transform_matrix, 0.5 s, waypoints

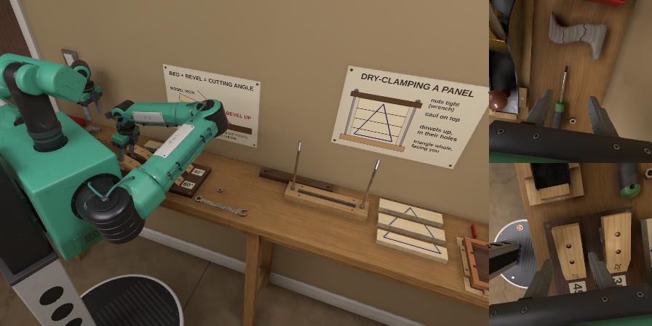R 340 226 96, -8 21 -97, 93 37 0, 54. L 374 536 139, 1 0 -100, 93 36 1, 54. Base. Camera -112 -822 885, 59 52 -62, 68 -73 2
right matrix: -0.358 0.930 -0.082 0.340 0.906 0.367 0.212 0.226 0.227 0.002 -0.974 0.096; gripper: 0.054
left matrix: -0.364 0.931 0.008 0.374 0.931 0.364 0.000 0.536 -0.003 0.007 -1.000 0.139; gripper: 0.054
base: 0.000 0.000 0.000

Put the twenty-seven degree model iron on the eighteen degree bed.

right matrix: -0.366 0.931 -0.003 0.338 0.931 0.366 0.005 0.228 0.005 -0.001 -1.000 0.160
left matrix: -0.365 0.931 0.008 0.373 0.931 0.365 -0.001 0.537 -0.004 0.007 -1.000 0.139
base: 0.000 -0.001 0.000
